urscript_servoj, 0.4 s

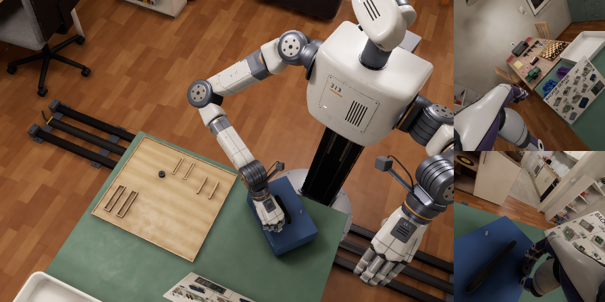R joints 45 39 -78 111 55 -46 -5, 411 -14 115, 1 5 -100, 28 96 5, 24, tips 15 24 125, 24 63 126, 6 62 126, -10 40 66, -21 39 60. L joints 109 54 -66 104 82 -101 47, 522 260 602, 0 0 -100, -100 0 0, 96, tips 15 12 123, 21 -106 124, 4 -106 125, -13 -107 122, -28 -104 102. Torso joints 783. Base. Camera 954 171 1487, -42 -30 -86, -62 79 3
servoj([0.7825, 0.6750, -1.3634, 1.9343, 0.9607, -0.7990, -0.0903]) # right
rq_move(192) # right
set_thumb([0.015, 0.024, 0.125]) # right
set_index([0.024, 0.063, 0.126]) # right
set_middle([0.006, 0.062, 0.126]) # right
set_ring([-0.010, 0.040, 0.066]) # right
set_little([-0.021, 0.039, 0.060]) # right
servoj([1.8997, 0.9416, -1.1478, 1.8098, 1.4272, -1.7715, 0.8148]) # left
rq_move(0) # left
set_thumb([0.015, 0.012, 0.123]) # left
set_index([0.021, -0.106, 0.124]) # left
set_middle([0.004, -0.106, 0.125]) # left
set_ring([-0.013, -0.107, 0.122]) # left
set_little([-0.028, -0.104, 0.102]) # left
set_torso([0.783])
set_base([0.000, 0.000, 0.0000])

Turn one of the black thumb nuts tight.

servoj([0.5797, 0.6348, -1.2289, 2.0503, 0.4573, -0.9885, 0.4734]) # right
rq_move(251) # right
set_thumb([0.018, 0.053, 0.115]) # right
set_index([0.022, 0.048, 0.121]) # right
set_middle([0.005, 0.049, 0.119]) # right
set_ring([-0.010, 0.040, 0.063]) # right
set_little([-0.020, 0.039, 0.056]) # right
set_base([0.000, 0.000, -0.0001])
